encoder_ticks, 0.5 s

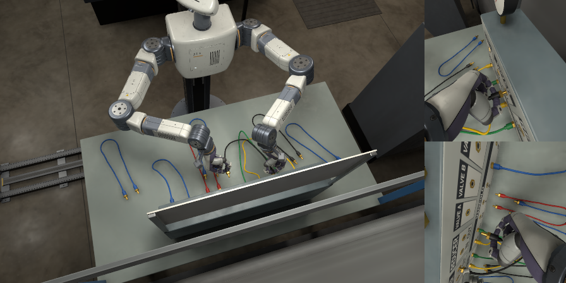R joints 93 35 -83 92 -95 69 -10, 646 -45 169, 45 79 -42, 0 -47 -88, 3, tips 18 33 107, 19 57 109, 6 45 63, -10 44 55, -22 42 51. L joints 107 20 -106 72 -99 86 -25, 702 123 153, 44 -33 -83, 1 -93 37, 3, tips 19 -34 106, 18 -57 108, 7 -45 62, -10 -42 56, -22 -42 51. Torso joints 652. Base. Camera 983 -241 1350, -37 13 -92, 27 96 2
3109,2441,1100,3096,971,2835,1933,3,18,33,107,19,57,109,6,45,63,-10,44,55,-22,42,51,3268,2270,846,2870,927,3032,1765,3,19,-34,106,18,-57,108,7,-45,62,-10,-42,56,-22,-42,51,652,0,0,2048

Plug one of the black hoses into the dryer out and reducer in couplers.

3107,2441,1100,3093,972,2834,1930,0,19,41,102,21,45,101,6,45,63,-10,44,55,-21,42,51,3266,2266,833,2884,875,3003,1838,0,21,-55,92,24,-35,93,7,-45,62,-10,-43,56,-21,-41,51,653,0,0,2048
